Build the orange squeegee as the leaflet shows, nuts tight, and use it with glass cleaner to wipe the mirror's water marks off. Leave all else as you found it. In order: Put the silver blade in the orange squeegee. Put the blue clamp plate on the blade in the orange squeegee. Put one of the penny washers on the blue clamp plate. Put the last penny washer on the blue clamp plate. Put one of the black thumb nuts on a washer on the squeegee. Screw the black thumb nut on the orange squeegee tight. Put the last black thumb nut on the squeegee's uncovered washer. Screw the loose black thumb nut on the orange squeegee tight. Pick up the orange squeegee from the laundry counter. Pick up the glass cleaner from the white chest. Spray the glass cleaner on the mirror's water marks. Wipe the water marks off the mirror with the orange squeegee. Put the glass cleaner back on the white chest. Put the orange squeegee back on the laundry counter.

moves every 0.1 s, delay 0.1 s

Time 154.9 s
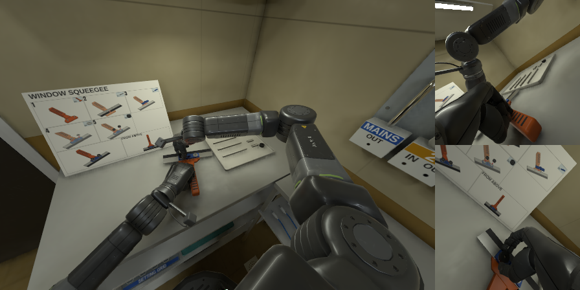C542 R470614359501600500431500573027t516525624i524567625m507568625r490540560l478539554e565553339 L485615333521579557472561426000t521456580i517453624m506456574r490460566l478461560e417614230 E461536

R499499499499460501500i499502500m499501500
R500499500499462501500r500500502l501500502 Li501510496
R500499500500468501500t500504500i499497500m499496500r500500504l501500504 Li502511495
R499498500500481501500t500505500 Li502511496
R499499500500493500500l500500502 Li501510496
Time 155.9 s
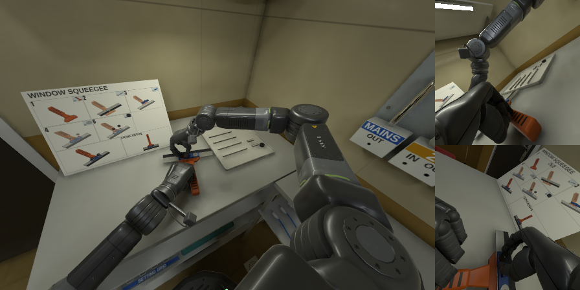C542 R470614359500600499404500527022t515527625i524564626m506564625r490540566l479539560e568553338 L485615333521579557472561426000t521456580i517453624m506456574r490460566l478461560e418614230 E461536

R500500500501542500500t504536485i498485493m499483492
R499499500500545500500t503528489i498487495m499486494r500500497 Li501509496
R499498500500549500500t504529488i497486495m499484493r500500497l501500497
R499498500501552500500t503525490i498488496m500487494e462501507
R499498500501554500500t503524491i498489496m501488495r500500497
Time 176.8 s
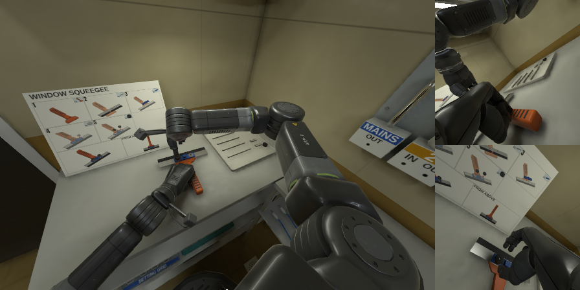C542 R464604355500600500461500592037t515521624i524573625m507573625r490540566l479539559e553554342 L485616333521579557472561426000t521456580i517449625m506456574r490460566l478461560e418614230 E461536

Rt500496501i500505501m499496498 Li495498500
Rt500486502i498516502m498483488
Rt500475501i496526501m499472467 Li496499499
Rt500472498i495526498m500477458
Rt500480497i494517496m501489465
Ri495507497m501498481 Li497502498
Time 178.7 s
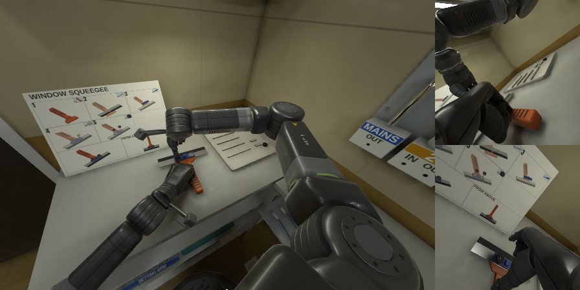C542 R464604355500600500461500592069t515488623i515601625m506544575r490540566l479539559e553554342 L485616333521579557472561426000t521456580i517449625m506456574r490460566l478461560e418614230 E461536

R527501509t500512501i500494500
R541502513500501501500t500516501i500490500e542498492
R548503515t500513500
R552503517500502500500t500512500i500491499
R551502517t500513500i500489500
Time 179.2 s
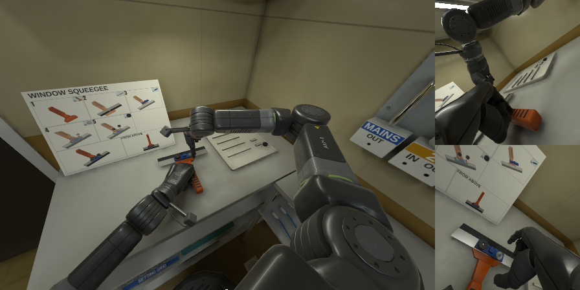C542 R482605361500600501462499592047t515505624i515590625m506544575r490540566l479539559e569553338 L485615333521579557472561426000t521456580i517449625m506456574r490460566l478461560e418614230 E461536

R551502517499503500500t500513500i500488500
R551501516499504500500t500510500i500487500
R552501517500504500500t501509499i501490499m500500499r500500499l500500499
R551501517500503500500t500498500i500499500r499500500l500500501
R551501517500503499500t500501500i500499500l500500501
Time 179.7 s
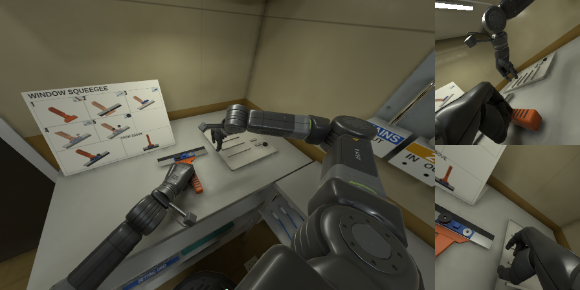C542 R509606370499600500467500594022t515522624i516573625m506544574r490540565l479539559e592554326 L485615333521579557472561426000t521456580i517449625m506456574r490460566l478461560e418614230 E461536

R552500517500503499500t501513497i501485497m500500499r500500499l500500499
R552499518500503500500t500501500i500499500m500500501r500500501l501500500
R552499518500503500500t500508499i500493499m500500499r500500499l500500499 Li498503498
R551500517500503500500t499493502i499508502m500500501r500500501l500500501
R551500517500503500500
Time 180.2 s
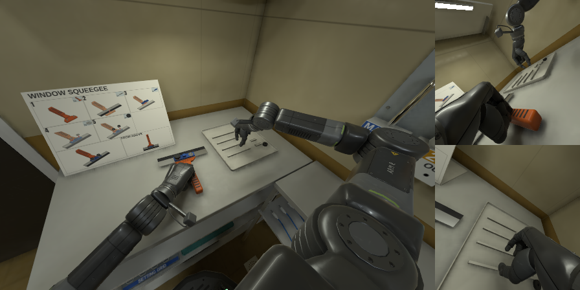C542 R536606379500600500472500596014t515526623i516567624m506544573r490540565l479539559e607553312 L485615333521579557472561426000t521456580i517449625m506456574r490460566l478461560e417614230 E461536

R551500518500503500500e516500479
R551501518500503500500e512503482
R549504517
R548508515500502499500
R538510513500502499500
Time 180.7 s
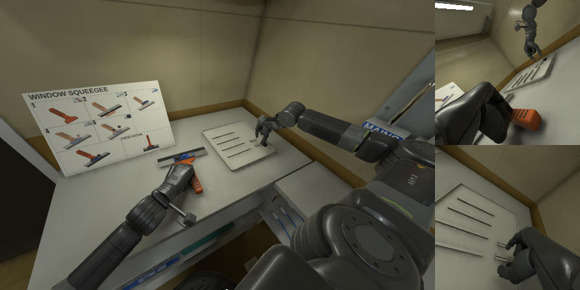C542 R563608388499600499476500597022t515521625i515573626m506543574r490540566l478539560e614553302 L484616333521579557472561426000t521456580i517449625m506456574r490460566l478461560e417614230 E461536

R527510510500502500500
R514507505
hold
hold
hold
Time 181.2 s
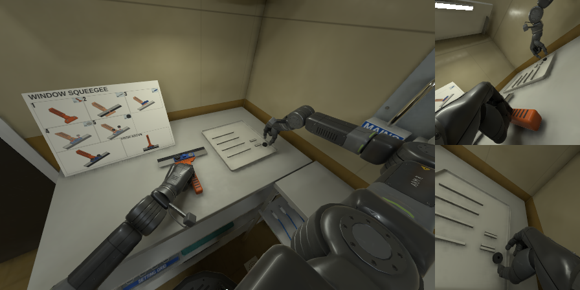C542 R573612391499600499478500598022t515521625i515573626m506543574r490540566l478539560e615553299 L484616333521579557472561426000t521456580i517449625m506456574r490460566l478461560e417614230 E461536

R499499500 Li499503498
hold
R498499501
hold
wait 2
R497506499500500499500
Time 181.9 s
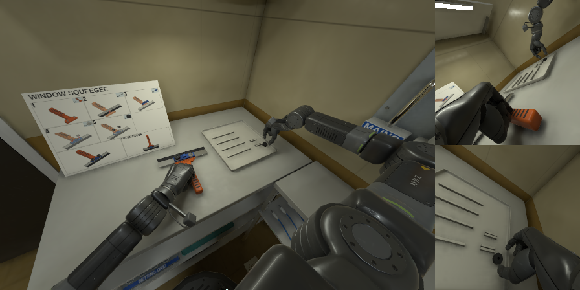C542 R573612391499600500478500598022t515521625i515573626m506543574r490540566l478539560e615553300 L484616333521579557472561426000t521456580i517449625m506456574r490460566l478461560e417614230 E461536

R495513498
R495515498
R498513498 Li499504498
R499507499
R499503500
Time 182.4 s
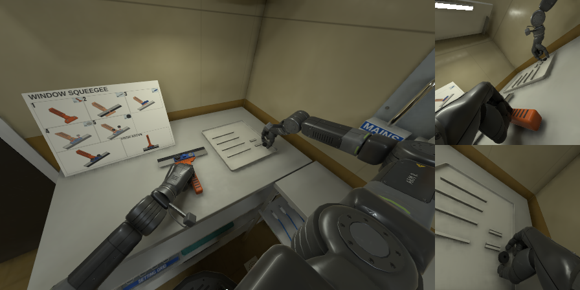C542 R572618391500600499478501598022t515521625i515573626m506543574r490540566l478539560e615552301 L484616333521579557472561426000t521456580i517449625m506456574r490460566l478461560e417614230 E461536

hold
Rt500505500i500496500
Rt500507500i500494500
Rt500507500i500494500
Rt500506500i500493500
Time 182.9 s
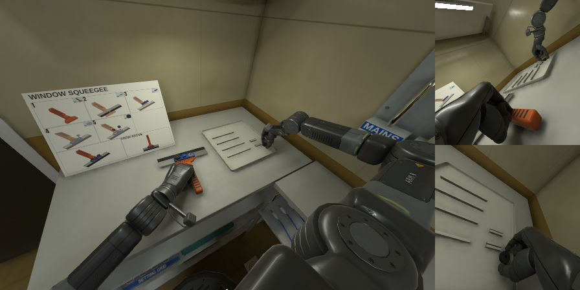C542 R571618391500600500478500598016t515526625i515569626m506543574r490540566l478539560e615552301 L484616333521579557472561426000t521456580i517449625m506456574r490460566l478461560e417614230 E461536

Rt500505500i500493500
Rt500501499i500497499
Rt501506498i501493498m500500499r500500499l500500499
Rt501512496i501489496m500500497r500500497l501500497
Rt501516495i502486495
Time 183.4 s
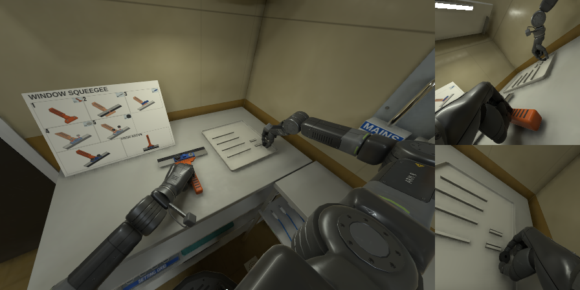C542 R571618391500600500478500598011t515528624i515565626m506544574r490540566l478539559e615552301 L484616333521579557472561426000t521456580i517449625m506456574r490460566l478461560e417614230 E461536

R499495500t501515496m500500497r500500497l501501497
R499491500i502486496m500500497r500500497l501500497
R499489500m500500497l501500498
R499489499m500500497r500500497l500500498
R499485500
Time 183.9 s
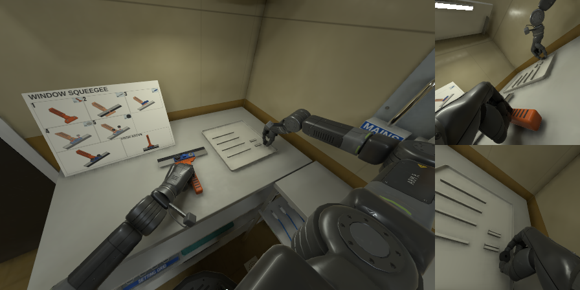C542 R571615391500600500478500598010t515529624i515564625m506544569r490540561l479540555e615552300 L484616333521579557472561426000t521456580i517449625m506456574r490460566l478461560e417614230 E461536

R499482500m500500497r500501497l500500498
R499486500
Rm500500497r500501498l500501498
hold
R499499500m500501498r500501498
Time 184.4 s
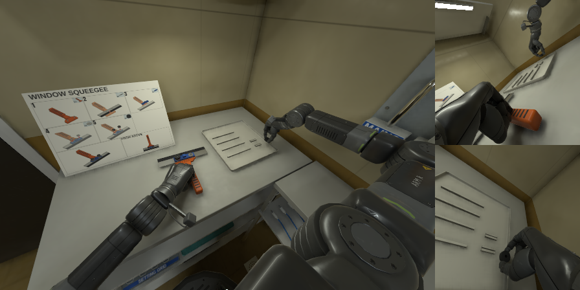C542 R571610391500600500478500598010t515529624i515564625m507544565r490541557l478541552e615552299 L484616333521579557472561426000t521456580i517449625m506456574r490460566l478461560e417614230 E461536

R497498499
R485495496501496500500m500501498r499501499l500501499
R472492492501491500500
R457491488500488499500
R449493486499487499500t500514496r500501499
R444496485500486500500
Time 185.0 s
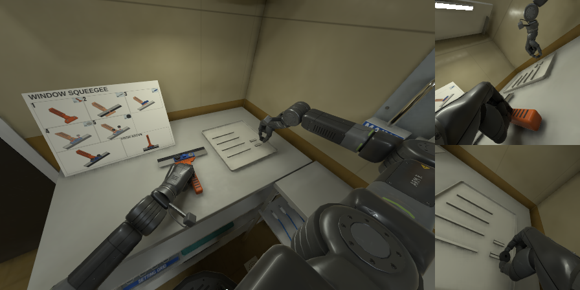C542 R561607388500600500468500595010t515530624i515564625m507545562r490542556l478542551e614552301 L484616333521579557472561426000t521456580i517449625m506456574r490460566l478461560e417614230 E461536

R443499484500487500500
R443499483500487500500
R443499483500488500500
R444500484500488501500
R444500484500487501500
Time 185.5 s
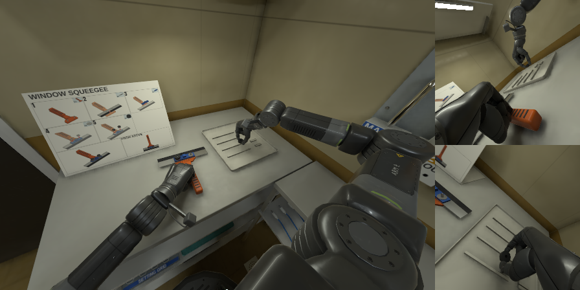C542 R533607380501600501447500585010t514530624i515565625m507545562r490543556l478542551e608553311 L484616333521579557472561426000t521456580i517449625m506456574r490460566l478461560e417614230 E461536

R443500484499486500500
R443500483500486500500e472501527
R443500484500486500500e470498526
R444499484500486500500e467500525
R445502484500486500500e464502524
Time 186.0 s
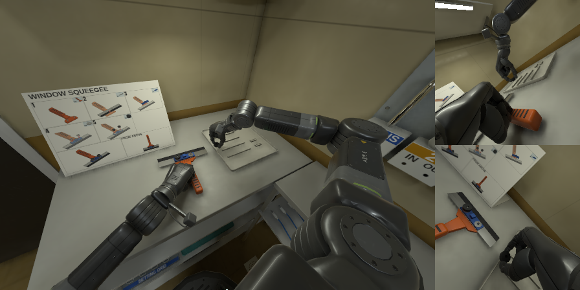C542 R504607371500600501428500570010t514530624i515565625m507545562r490543556l478542551e594553325 L484616333521579557472561426000t521456580i517449625m506456574r490460566l478461560e417614230 E461536

R448504484500487501500
R457506487500490501500
R467507490500493500500
R482505494500496500500
hold
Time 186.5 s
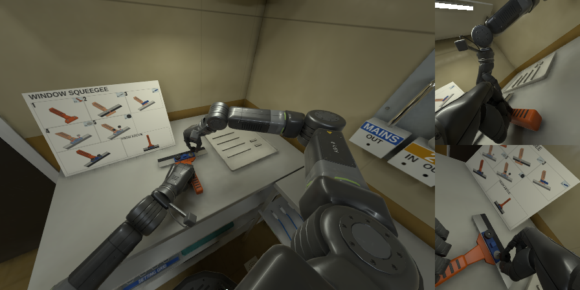C542 R479610364501600500415500553010t514530624i515565625m507545562r490543556l478542551e576555336 L485616333521579557472561426000t521456580i517449625m506456574r490460566l478461560e418614230 E461536

hold
hold
hold
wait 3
R500501499 Li499503498
R500503500501499500500
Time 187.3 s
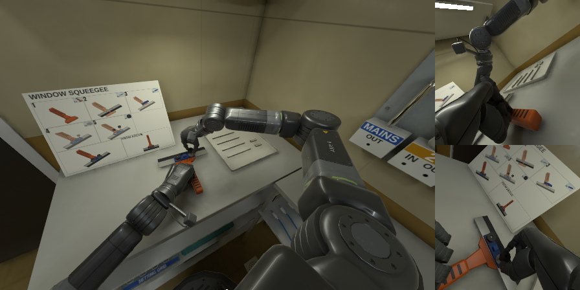C542 R479610364500600500415500553010t514530624i515565625m507545562r490543556l478542551e576555336 L485616333521579557472561426000t521456580i517449625m506456574r490460566l478461560e418614230 E461536

R499504500
R499504500
R499504499
R500503499
hold
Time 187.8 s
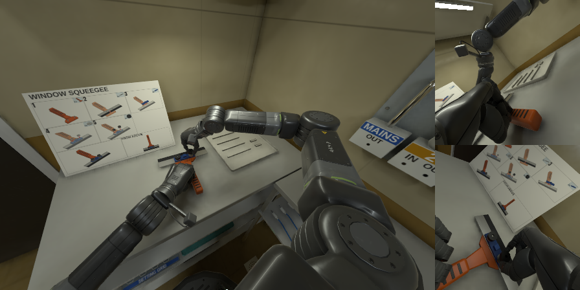C542 R478612364500600501414500552010t514530624i515565625m507545562r490543556l478542551e576556336 L485616333521579557472561426000t521456580i517449625m506456574r490460566l478461560e418614230 E461536

hold
hold
R500501500t503524492i504476491m500500501r500500501
R500502500500503500500t505535484i507465483l501500501
R500502499500518500500t505537483i507464482
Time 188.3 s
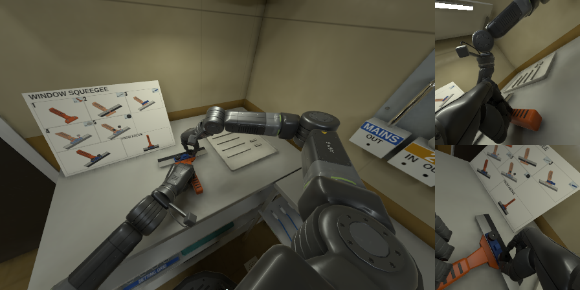C542 R479613364500600501414500552010t514530624i515564625m507545562r490542556l478542551e576556336 L485616333521579557472561426000t521456580i517449625m506456574r490460566l478461560e418614230 E461536

R499500499500535500500r500501500
R499499499500546500500l500500499
R499498499500552500500t505534485i506465483
R499498500501555500500t506532486i506467484
R499498500501556500500t505529488i505469487m500500499e452505511
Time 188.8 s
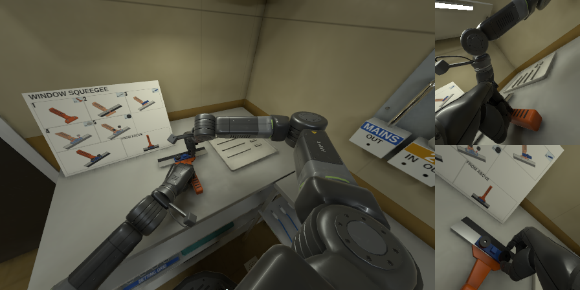C542 R479614364500600500468500595009t513531624i516564625m507545563r490543556l478542551e564560339 L485616333521579557472561426000t521456580i517449625m506456574r490460566l478461560e418614230 E461536

R499498500501556500500t505528489i504472488
R500498499500555499500t504525491i504475490e449504505
R500498499500542499500t502512496i501487496e462500502
R500498499500521499500t501500500i499500500m500500501
Rt500499500i500501500 Li499502499
